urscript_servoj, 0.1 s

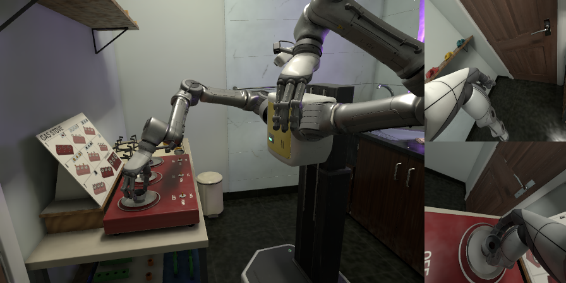R joints 104 23 -102 82 76 -39 48, 724 142 112, 7 -7 -99, 71 70 0, 43, tips 14 20 134, 26 79 136, 7 80 135, -11 46 60. L joints 110 120 -62 117 -88 111 -120, 342 481 406, 0 0 -100, -71 -70 0, 104, tips 9 10 133, 25 -112 135, 6 -113 135, -11 -113 131. Torso joints 656. Base. Camera 643 1016 535, -21 -94 -28, -97 23 -4
servoj([1.8107, 0.4007, -1.7775, 1.4369, 1.3219, -0.6762, 0.8422]) # right
rq_move(149) # right
set_thumb([0.014, 0.020, 0.134]) # right
set_index([0.026, 0.079, 0.136]) # right
set_middle([0.007, 0.080, 0.135]) # right
set_ring([-0.011, 0.046, 0.060]) # right
servoj([1.9221, 2.0931, -1.0869, 2.0457, -1.5423, 1.9426, -2.0961]) # left
rq_move(0) # left
set_thumb([0.009, 0.010, 0.133]) # left
set_index([0.025, -0.112, 0.135]) # left
set_middle([0.006, -0.113, 0.135]) # left
set_ring([-0.011, -0.113, 0.131]) # left
set_torso([0.656])
set_base([0.000, 0.000, 0.0000])

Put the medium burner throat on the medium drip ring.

servoj([1.7753, 0.4187, -1.7424, 1.4148, 1.4010, -0.6410, 0.7755]) # right
rq_move(186) # right
set_thumb([0.015, 0.035, 0.131]) # right
set_index([0.025, 0.072, 0.135]) # right
set_middle([0.007, 0.072, 0.134]) # right
servoj([1.9220, 2.0941, -1.0872, 2.0453, -1.5422, 1.9421, -2.0972]) # left
set_base([0.000, 0.000, -0.0002])
